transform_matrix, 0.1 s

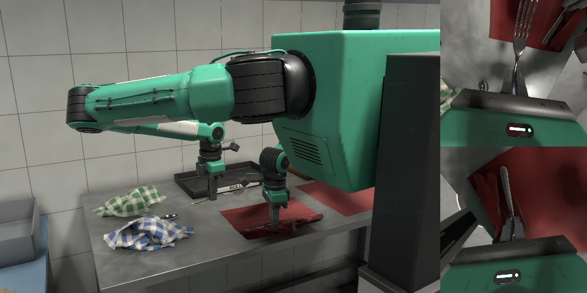R 341 -5 17, -1 0 -100, 94 -33 -1, 6. L 457 149 104, 0 0 -100, -100 9 0, 8. Base. Camera -508 642 567, 85 -46 -27, -48 -87 -3
right matrix: 0.334 0.943 -0.008 0.341 0.943 -0.334 -0.003 -0.005 -0.006 -0.007 -1.000 0.017; gripper: 0.006
left matrix: -0.089 -0.996 -0.003 0.457 -0.996 0.089 -0.005 0.149 0.005 0.003 -1.000 0.104; gripper: 0.008
base: 0.000 0.000 0.000

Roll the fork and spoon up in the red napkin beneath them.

right matrix: 0.334 0.943 -0.008 0.344 0.943 -0.334 -0.003 -0.006 -0.006 -0.007 -1.000 0.019
left matrix: -0.089 -0.996 -0.005 0.457 -0.996 0.089 -0.005 0.149 0.005 0.005 -1.000 0.104; gripper: 0.005
